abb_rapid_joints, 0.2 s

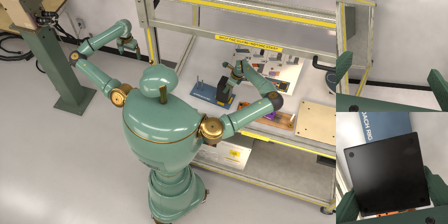R joints 104 44 -108 98 -95 76 -61, 480 -175 139, 1 29 -96, 100 -3 0, 78. L joints 154 76 -132 115 153 -125 80, 351 397 290, 0 0 -100, 0 100 0, 110. Torso joints 428. Base. Camera -584 -421 1539, 45 29 -84, 45 -89 -7
T_ROB_R: MoveAbsJ [103.5,44.3,-108.2,98.4,-95.1,76.5,-61.0], vmax, fine, tool0;
T_ROB_R: g_MoveTo 77.8;
T_ROB_L: MoveAbsJ [153.9,76.1,-131.7,115.3,152.9,-125.2,80.0], vmax, fine, tool0;
T_ROB_L: g_MoveTo 110.0;
Set_torso [427.6];
Set_base [0.0,0.0,0.0];

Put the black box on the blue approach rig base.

T_ROB_R: MoveAbsJ [102.4,44.2,-108.4,98.3,-95.6,75.3,-60.5], vmax, fine, tool0;
T_ROB_R: g_MoveTo 66.5;
T_ROB_L: MoveAbsJ [153.8,76.1,-131.7,115.2,152.9,-125.3,79.9], vmax, fine, tool0;
Set_base [0.1,0.1,0.0];
